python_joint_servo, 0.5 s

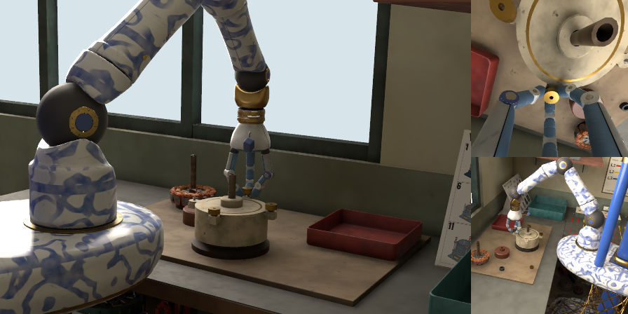R joints 5 39 27 99 -23 48 -77, 528 126 117, 0 0 -100, -33 94 0, 18, tips 0 -16 146, 16 13 147, -12 8 147. Torso joints 557. Base. Camera -407 -1039 473, 60 78 -19, 80 -60 3
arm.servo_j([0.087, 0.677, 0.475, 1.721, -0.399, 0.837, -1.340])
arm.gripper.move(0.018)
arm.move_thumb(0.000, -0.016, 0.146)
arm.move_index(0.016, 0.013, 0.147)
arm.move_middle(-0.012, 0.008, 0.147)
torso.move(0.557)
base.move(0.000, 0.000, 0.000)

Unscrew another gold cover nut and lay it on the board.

arm.servo_j([0.278, 0.762, 0.745, 1.719, -0.635, 0.917, -2.261])
arm.gripper.move(0.003)
arm.move_thumb(0.000, -0.004, 0.141)
arm.move_index(-0.002, -0.003, 0.136)
arm.move_middle(0.004, -0.002, 0.136)
